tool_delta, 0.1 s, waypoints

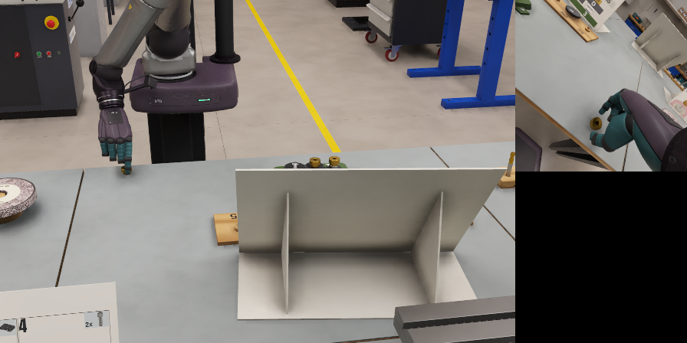R -319 673 1318, 0 100 0, 29 0 -96, 24, tips 15 20 124, 15 74 126, 7 44 74, -10 40 66, -22 39 60. Base. Camera 699, 0 47 88, 100 0 0

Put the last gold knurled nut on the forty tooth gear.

R500500510499501500501t500500500i500500500m500500500r500501499l500500500 B500500500
